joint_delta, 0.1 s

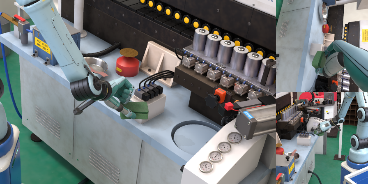R joints 11 -11 35 125 -84 -48 -25, 742 67 771, 75 6 -66, -8 100 0, 26, tips 17 25 149, 18 87 150, 8 51 86, -12 48 77, -26 47 70. Camera 652 -1227 1686, 7 84 -54, 99 -2 10

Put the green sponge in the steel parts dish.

R441443498562508503501484t500506499i500494499m500500500l500500500
